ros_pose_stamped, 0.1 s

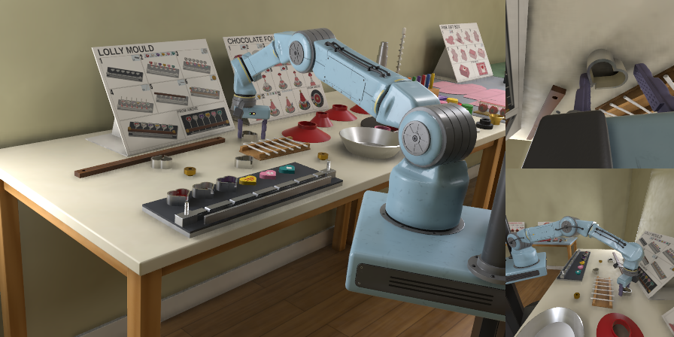R 575 -480 800, 0 0 -100, -95 -31 0, 58. Base. Camera 145 1149 1303, 22 -91 -34, -96 -26 7
pose: {position: {x: 0.5751, y: -0.4803, z: 0.8004}, orientation: {x: -0.810, y: 0.586, z: 0.000, w: 0.002}}
gripper: {position: 0.0578}
base: {forward: 0.0000, left: 0.0000, turn_left: 0.000}

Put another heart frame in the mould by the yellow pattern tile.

pose: {position: {x: 0.5750, y: -0.4802, z: 0.8005}, orientation: {x: -0.810, y: 0.586, z: 0.000, w: 0.002}}
gripper: {position: 0.0408}
base: {forward: -0.0001, left: -0.0002, turn_left: 0.000}
